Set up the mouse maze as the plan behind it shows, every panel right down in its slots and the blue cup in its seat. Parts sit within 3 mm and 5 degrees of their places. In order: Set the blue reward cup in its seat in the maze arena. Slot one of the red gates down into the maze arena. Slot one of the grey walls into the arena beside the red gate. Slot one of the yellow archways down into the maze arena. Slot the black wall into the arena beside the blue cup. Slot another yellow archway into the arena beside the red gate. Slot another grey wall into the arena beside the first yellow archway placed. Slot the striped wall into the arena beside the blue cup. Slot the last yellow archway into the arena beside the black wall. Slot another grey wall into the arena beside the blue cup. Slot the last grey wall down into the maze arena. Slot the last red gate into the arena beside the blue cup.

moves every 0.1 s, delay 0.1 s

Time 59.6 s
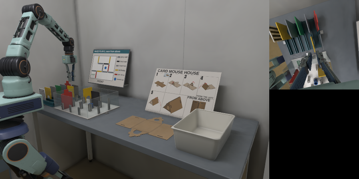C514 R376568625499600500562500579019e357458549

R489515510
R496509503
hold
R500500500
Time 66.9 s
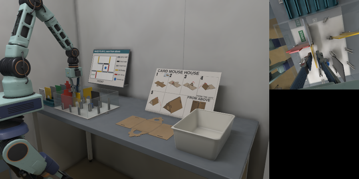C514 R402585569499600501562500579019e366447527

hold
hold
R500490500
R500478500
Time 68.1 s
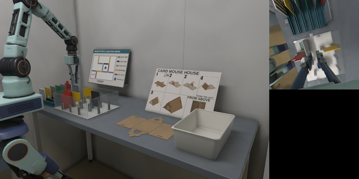C514 R394565593500600500562500579019e360447531

R484500550
R484501550
R485501550
R485502549
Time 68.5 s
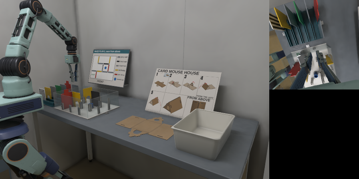C514 R386565615500600500562501579019e359455545

R485506547
R486511543
R491515530
R496515515
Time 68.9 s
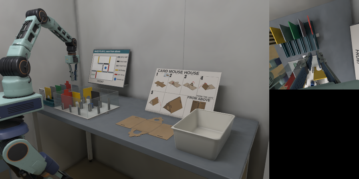C514 R380569634499600499562501579019e359465558

R499509505
hold
R500500499
hold
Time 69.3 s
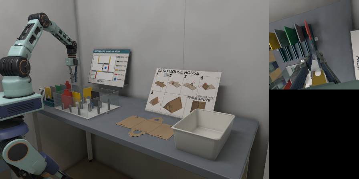C514 R379572636499600500562500579019e359466559

R500501500
R500507500
R500515500e497506506
R500523500
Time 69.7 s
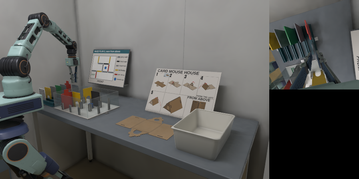C514 R379574636499600500562500579019e358467560

R499526500
R501521499
R501515499
R500507500
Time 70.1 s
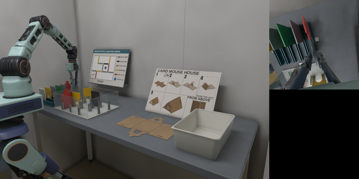C514 R380584636499600500562500579019e359471563

hold
R500500500
R500500500500500500481
hold
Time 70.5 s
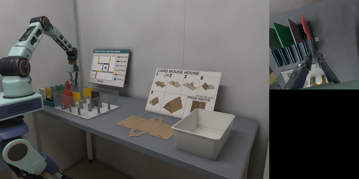C514 R379585636499600500562500579019e359471563

hold
hold
hold
hold
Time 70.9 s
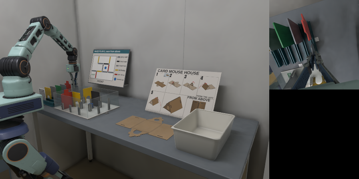C514 R379585636499600500562500579003e359471563

hold
hold
R500490500
R500478500
R500464500
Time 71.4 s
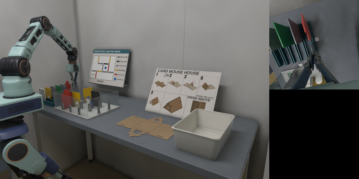C514 R379582636499600500562500579003e359469561

R500454500
R500449500
R501448500
R504450494
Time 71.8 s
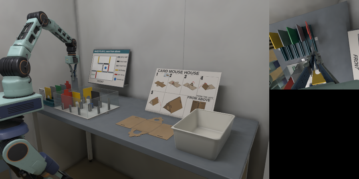C514 R379562636499600501562500579003e358463555

R509455486
R519468474
R527484463e503481473
R531494457
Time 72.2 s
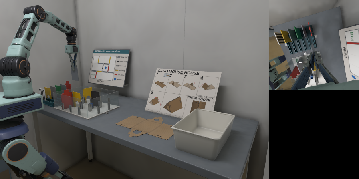C514 R385546628500600501562500579003e359455545

R531498456
R531500456
R531500456
R531500457
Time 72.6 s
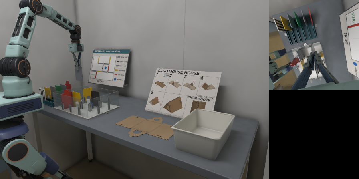C514 R401545607499600501562500579003e362448532

R530502457
R529508459500500500500
R525514465
R517518477
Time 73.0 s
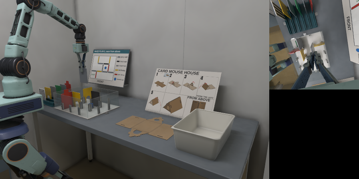C514 R412547592499600501562499579003e365445524

R508517489
R502511497
hold
hold
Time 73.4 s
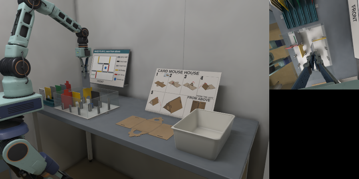C514 R416553587499600501562500579003e366446525

hold
R499504500
R499509500
R500517500
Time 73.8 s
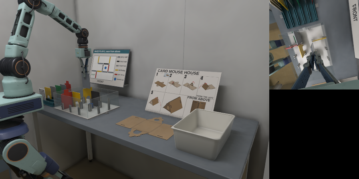C514 R415555587499600501562500579003e366446526

R501525501
R500531500
R500532500e505508517
R500527500500500500500
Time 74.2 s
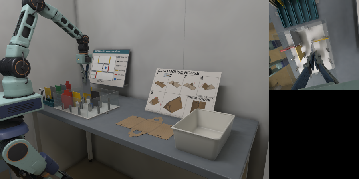C514 R416567587499600501562500579003e368449531

R500520500
R500517500
R499517500
R499522500
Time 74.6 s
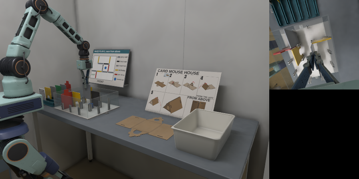C514 R415576587499600501562500579003e370451536

R500525499
R501521499
R500511500
R500505500
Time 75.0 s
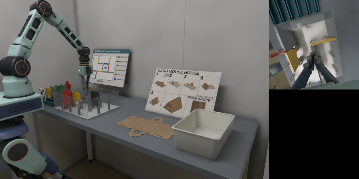C514 R415584587499600501562500579003e373454540

hold
hold
R500501500500500500513
hold
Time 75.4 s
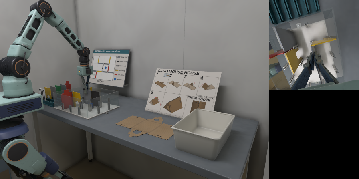C514 R415584587499600500562500579006e373454540

hold
hold
hold
hold
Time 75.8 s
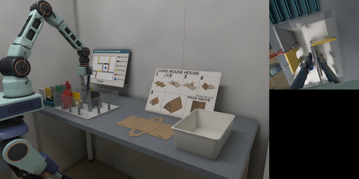C514 R415585587499600500562500579019e373454540

R500490500
R499478500
R495466501
R488460503
